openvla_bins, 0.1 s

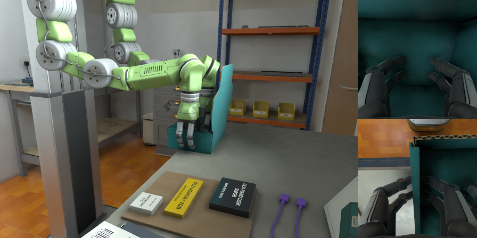R 34 86 868, -1 96 27, 36 -25 90, 11, tips 19 -14 143, 18 13 144, -18 14 144, -18 -12 143. L 104 57 1001, 0 97 26, 36 -24 90, 50, tips 18 33 146, 18 -33 146, -18 -33 146, -18 33 146. Base. Camera 1189, 1 -96 -27

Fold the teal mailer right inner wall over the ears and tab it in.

128 128 128 128 128 128 17 128 128 128 128 128 128 128 129 129 128 127 128 128 128 128 128 128 128 119 128 128 129 128 128 128 128 128 128 128 129 128 128 128 128
